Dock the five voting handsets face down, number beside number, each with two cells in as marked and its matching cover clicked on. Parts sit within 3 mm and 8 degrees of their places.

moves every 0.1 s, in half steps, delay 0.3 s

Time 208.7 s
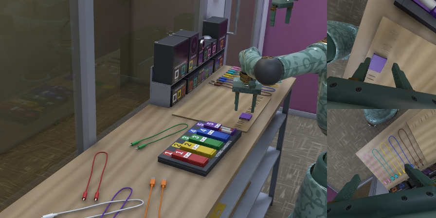C524 R642620767500600500423500436110e711575784 L588684653500600499407500537054e584616580

hold
hold
L500500500
L500502500
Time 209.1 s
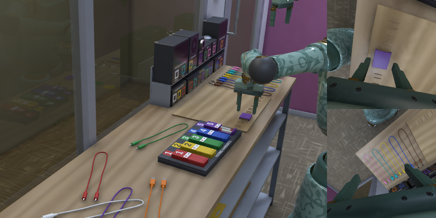C524 R642620767500600500423500436110e711575784 L589685654500600500409500541054e583616583

L501510499
L501520499
L501522499
L500518500
L500510500
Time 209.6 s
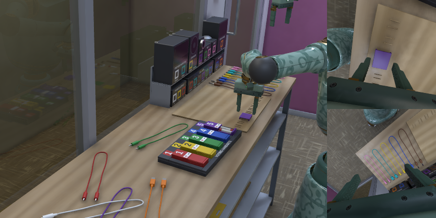C524 R642620767500600500423500436110e711575784 L589687654500600500409500541054e583617583

L500506500
hold
hold
L501500499500500500481
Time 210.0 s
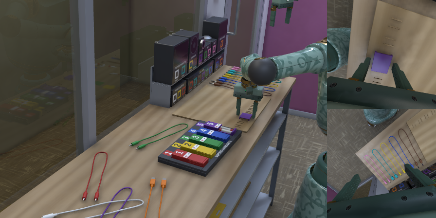C524 R642620767500600500423500436110e711575784 L589690654500600500409500541054e583618583

hold
hold
hold
hold
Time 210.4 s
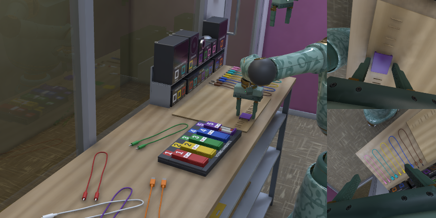C524 R642620767500600500423500436110e711575784 L589690654500600500409500541041e583618583

L501498501500500500493
hold
L500500500
hold
L501496499
L501476499
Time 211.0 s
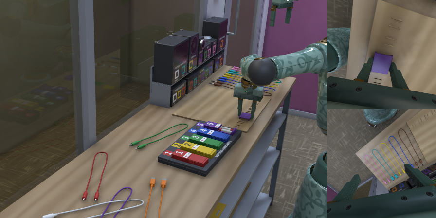C524 R642620767500600500423500436110e711575784 L589690654500600500409500541041e582618583

L500456497501498501500
L494454489501488501500
L485466476501474499500
L470478453506450497500
L459486433508428497500
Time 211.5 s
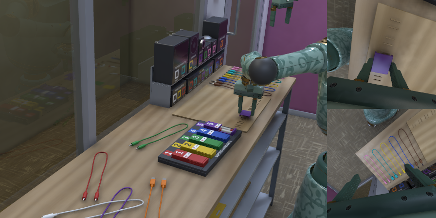C524 R642620767500600500423500436110e711575784 L589684653500600501408500540041e584616581

L452492421510414501500
L448498416508408503500
L444500415508408503500
L442500414510408504500e572500448
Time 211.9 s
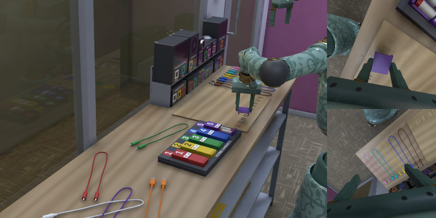C524 R642620767500600500423500436110e711575784 L582680643500600505400500500041e595615567

L445498416507412507500e564504459
L452500423506418509500e552506470
L465504442504438507500e534502483
L476506462501460504500
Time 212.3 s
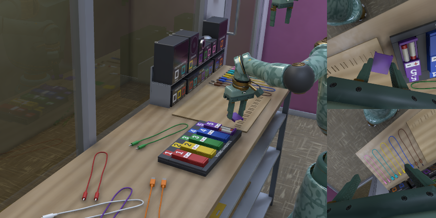C524 R642620767500600500423500436110e711575784 L569680623491599510426500433041e610615555

L489504480500482503500
hold
L501500501500500500500
L501498501
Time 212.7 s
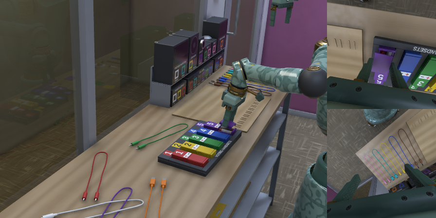C524 R642620767500600500423500436110e711575784 L563681614485598508452500412041e615615553

hold
L501504501
L501512501
L503510500
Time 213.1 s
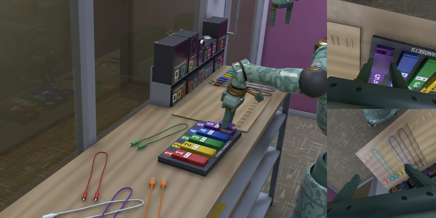C524 R642620767500600500423500436110e711575784 L563681614485598508452500412041e615615553

L504506499500500497500
L504506499496500490500
L501510499490500482500
L499512501487500479500
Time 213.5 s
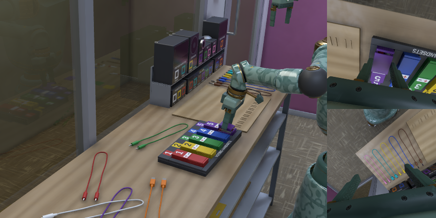C524 R642620767500600500423500436110e711575784 L564683614486599508452500412041e615615553

L499510501490500482500
L500506500493500490500
hold
L501502499500500500500
